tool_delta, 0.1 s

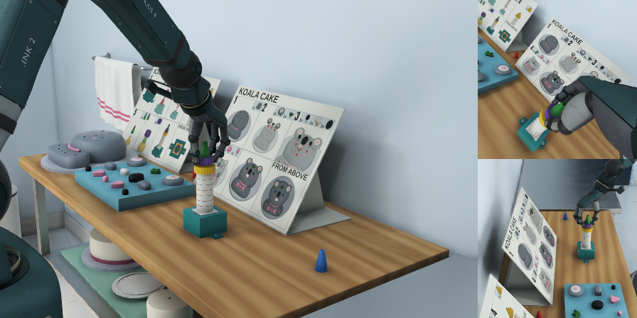R -71 316 1169, -14 98 13, 67 0 75, 28, tips 14 24 124, 21 67 125, 4 67 125. Base. Camera 1285, 0 27 96, 100 -1 0

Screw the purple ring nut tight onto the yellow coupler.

R498500500494520522485t502509498i499494499m500497500 B500500500
